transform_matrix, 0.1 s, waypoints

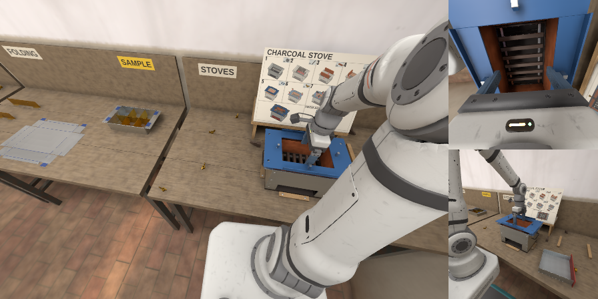R 410 -108 174, 0 0 -100, 100 -9 0, 99. Base. Camera -1 157 673, 62 6 -78, 10 -100 0
matrix: 0.092 0.996 -0.004 0.410 0.996 -0.092 -0.003 -0.108 -0.003 -0.004 -1.000 0.174; gripper: 0.099
base: 0.000 0.000 0.000

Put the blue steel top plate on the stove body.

matrix: 0.088 0.996 -0.009 0.410 0.996 -0.088 -0.001 -0.110 -0.002 -0.009 -1.000 0.179; gripper: 0.110
